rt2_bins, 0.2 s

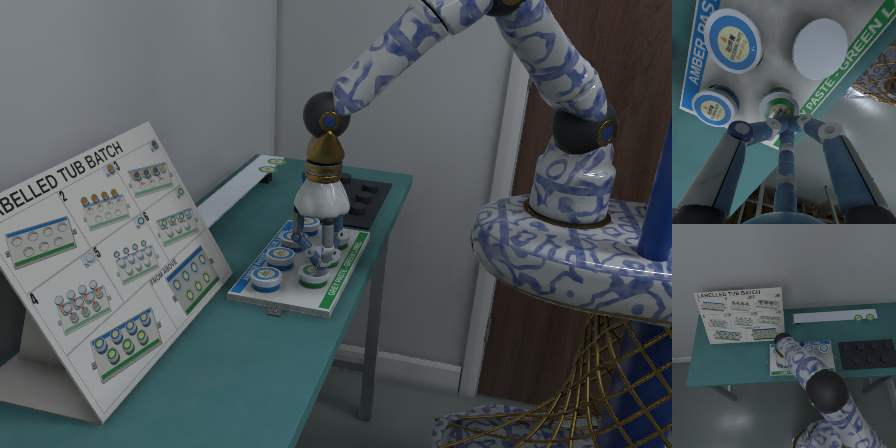R 489 231 60, 0 0 -100, -100 5 0, 0, tips 0 -2 144, 4 8 145, -5 7 146. Base. Camera 308 1246 578, 14 -91 -40, -98 -18 6

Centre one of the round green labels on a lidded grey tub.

0 129 128 126 128 148 131 184 128 128 128 128 128 128 128 128 128 128 128 128
